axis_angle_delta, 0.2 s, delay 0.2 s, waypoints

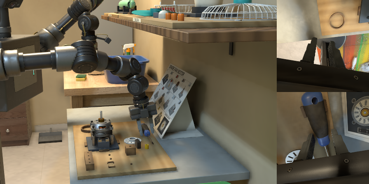R 633 66 32, 16 6 -99, 93 31 17, 38. L 361 184 281, 0 0 -100, -2 -100 0, 27. Base. Camera 822 -1457 558, -14 96 -22, 99 14 -1

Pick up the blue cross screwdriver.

right position: 0.0 0.0 0.0; rotation: -0.69 -0.15 0.71 0.7; gripper: 0.0
left position: -0.1 -0.1 0.0
base: 0.0 0.0 0.0
